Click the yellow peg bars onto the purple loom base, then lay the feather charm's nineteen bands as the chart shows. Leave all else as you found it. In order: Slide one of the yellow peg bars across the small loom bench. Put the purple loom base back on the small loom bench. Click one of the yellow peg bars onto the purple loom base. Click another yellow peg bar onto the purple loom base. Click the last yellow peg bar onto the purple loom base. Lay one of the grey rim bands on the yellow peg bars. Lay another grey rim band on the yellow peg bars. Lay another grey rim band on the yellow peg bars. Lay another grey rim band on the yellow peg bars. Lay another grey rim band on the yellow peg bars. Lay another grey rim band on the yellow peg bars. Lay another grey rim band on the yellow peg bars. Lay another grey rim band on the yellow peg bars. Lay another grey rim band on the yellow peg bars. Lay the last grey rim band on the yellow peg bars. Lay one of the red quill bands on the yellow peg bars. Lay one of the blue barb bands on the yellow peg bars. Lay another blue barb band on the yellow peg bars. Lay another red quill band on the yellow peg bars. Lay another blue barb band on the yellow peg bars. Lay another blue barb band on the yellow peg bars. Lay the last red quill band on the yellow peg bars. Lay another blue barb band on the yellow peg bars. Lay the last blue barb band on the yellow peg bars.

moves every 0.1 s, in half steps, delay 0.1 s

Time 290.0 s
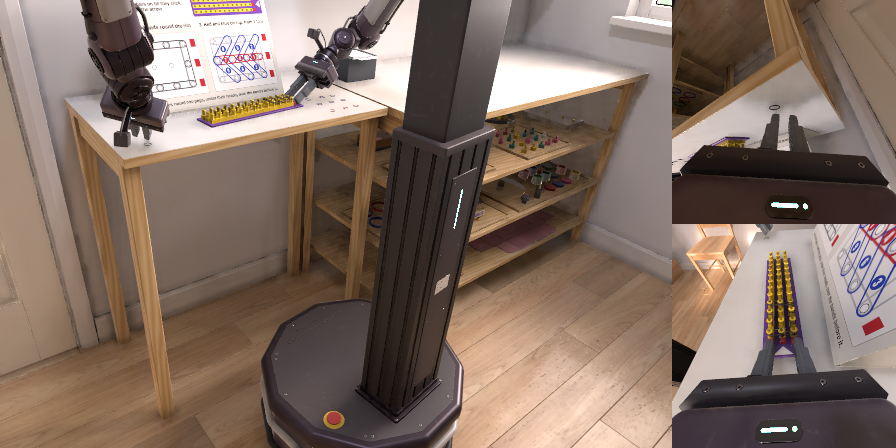C531 R479603579442558442429499571027e549513576 L408601499480572566403476497013e428484419

hold
hold
hold
L501500502500500500496
hold
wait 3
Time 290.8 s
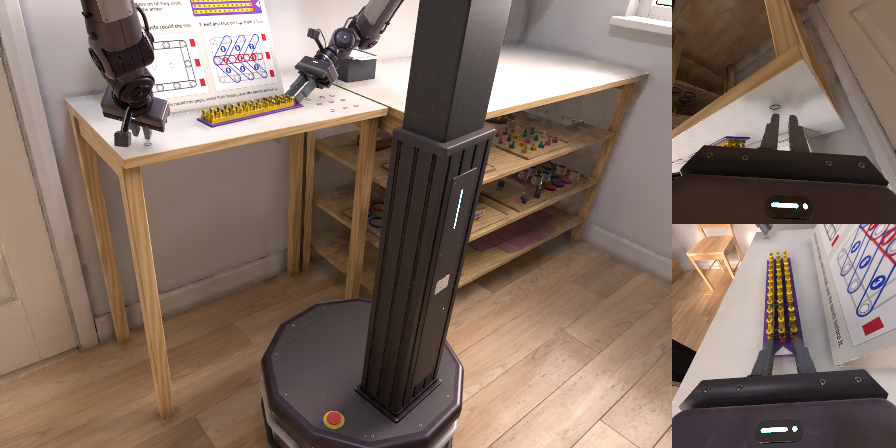C531 R479603579442558442429499571027e549513576 L408601499480572567403477497008e428484419

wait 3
L503504501
L503510501498500501500
L503510501
L503508501500500500500
L506504501500500493500
